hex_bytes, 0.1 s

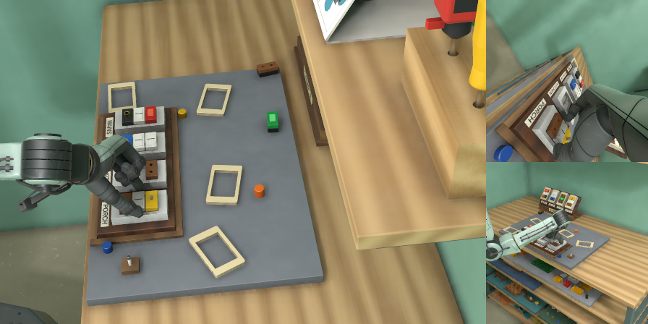R -241 996 1001, 51 86 4, -8 0 100, 30, tips 19 22 148, 20 90 150, 8 51 85, -14 50 74. Camera 1071, -3 68 73, 100 5 0

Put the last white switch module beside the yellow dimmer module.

7ED8027DF801866800CDB80182C8008077D3800800800800800800800
